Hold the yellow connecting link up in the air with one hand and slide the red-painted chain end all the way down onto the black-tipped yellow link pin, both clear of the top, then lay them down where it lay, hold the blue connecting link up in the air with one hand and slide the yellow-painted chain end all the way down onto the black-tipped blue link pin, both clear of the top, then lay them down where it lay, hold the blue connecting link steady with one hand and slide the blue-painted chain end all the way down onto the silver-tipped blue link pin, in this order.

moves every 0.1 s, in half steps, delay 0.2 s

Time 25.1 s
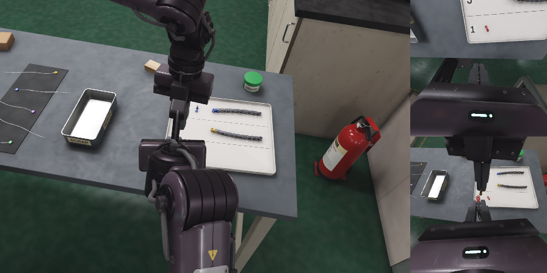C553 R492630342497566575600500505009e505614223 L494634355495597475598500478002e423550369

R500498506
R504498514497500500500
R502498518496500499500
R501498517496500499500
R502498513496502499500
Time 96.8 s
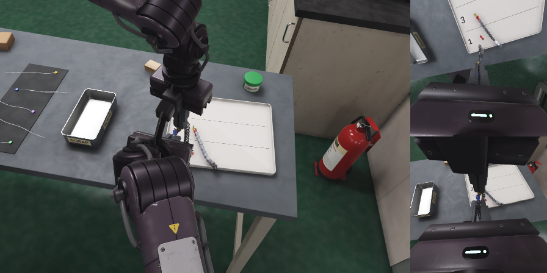C553 R491634347518563575597500478009e510600226 L494631354500600500590500456002e422545366

R498500496
R498498496
R497492489 L506498514
R495482479 L521498537500504500500
R493474469 L544498547500510500500
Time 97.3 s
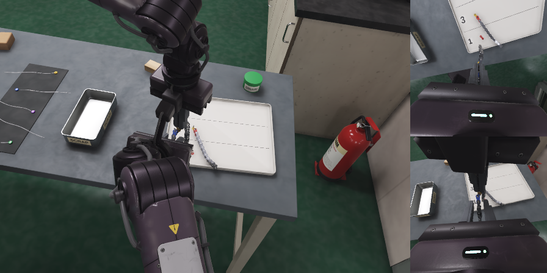C553 R491634347518563575597500477022e510600225 L494631354500600500590500456002e422545366

R492470464 L566498546500512500500
R494472465 L580498545501514499500
R494478471 L583498545501516499500
R495486482 L580500545504516493500
L580506545506514487500e567550439
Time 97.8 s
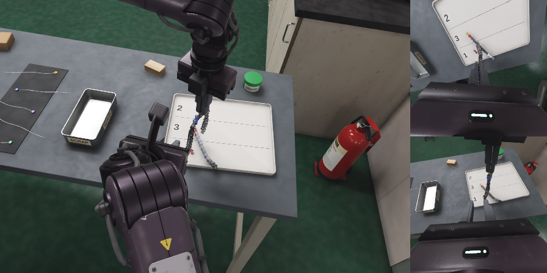C553 R490628339518563575597500478022e512598221 L509631367500600500586500449002e434548358

L571522547512512481500e542552471
L558536546515512474500e509552516
L521550546510506480500e494552537
L480554544501502496500e493550532
L456556541498500506500
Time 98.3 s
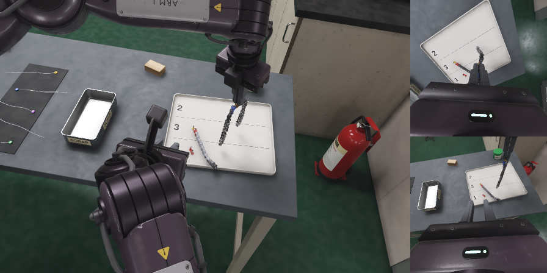C553 R489626337518563575597500478022e512597220 L530636379513599507578494437002e448560349

L448556537496500510500
L448558534495500512500
L448556534495500512500
L448554534495500512500
L447554533495500512500
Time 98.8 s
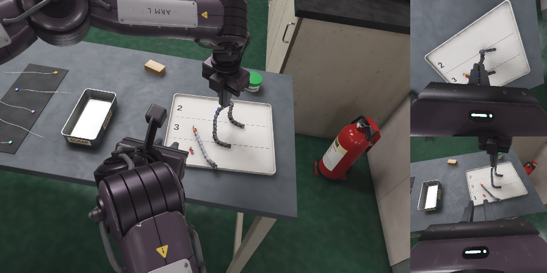C553 R489626337518563575597500478022e512597220 L521653392509599505577496437002e446570356

L452546530496500507500
L456536525499498504500
L464524519
R498498496 L474518511500500500500
L485510502
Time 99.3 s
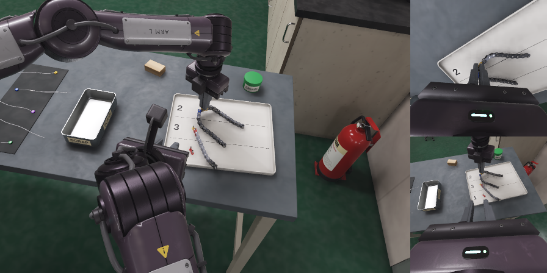C553 R489627337518563575597500478022e512597220 L509667401500600500578500437002e445579358

L491502498
hold
hold
L496500496500500500510
L496500496500500500507
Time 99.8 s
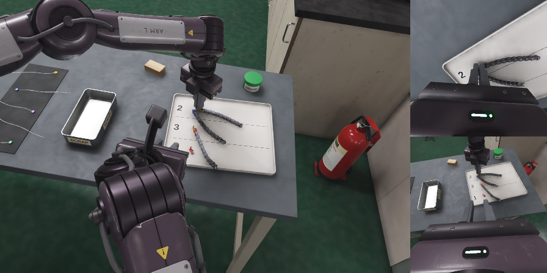C553 R489626337518563575597500478022e512597220 L506669404500600500578500437002e443580360

hold
hold
hold
hold
L494498495
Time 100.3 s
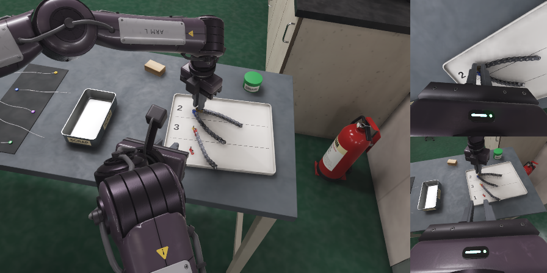C553 R489627337518563575597500478022e512597220 L506669404500600500578500437008e444581360

L494484495
L494466495500500500522
L488454492504500496500
L481448486509500490500
L473444482512500484500e413460567
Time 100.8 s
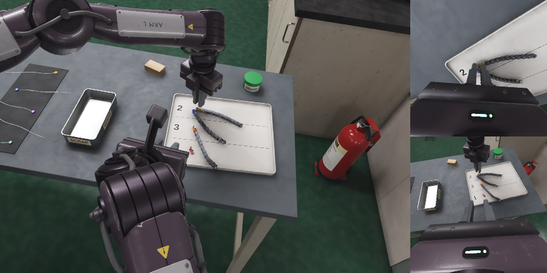C553 R489627337517563575597500478022e512597220 L506665403501600501578500437008e443578361

L472444478514500481500e400482564
L473444476517500478500e400490553
L471438472520500475500e400484540
L468436469521502473500
L471446472517502478500
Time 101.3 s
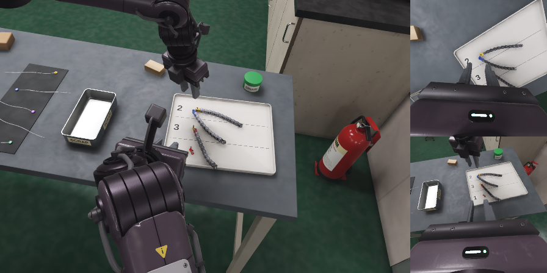C553 R489626337518563575597500478022e512597220 L499650399519597515577495437030e416568379

L480464480510500485500
L491482489505500491500
hold
hold
hold
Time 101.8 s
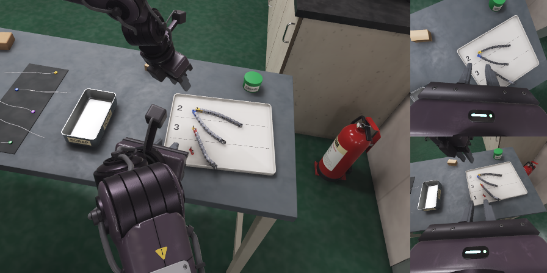C553 R489626337518563575597500478022e512597219 L493639394534590526576490436030e397566384

hold
hold
hold
hold
hold
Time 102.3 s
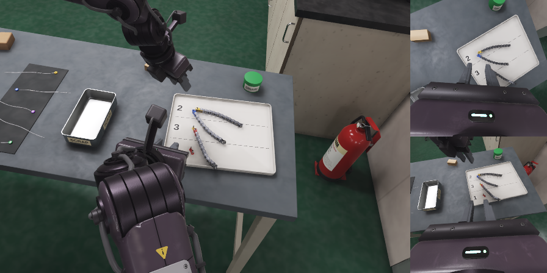C553 R489626337518563575597500478022e512597220 L493640394534590526576490436030e397566384

hold
hold
hold
hold
hold
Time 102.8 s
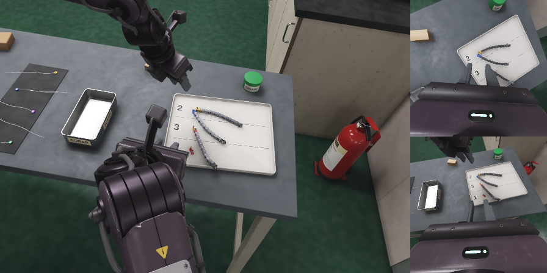C553 R489627337518563575597500478022e512597220 L493640394534590526576490436030e397566384

done
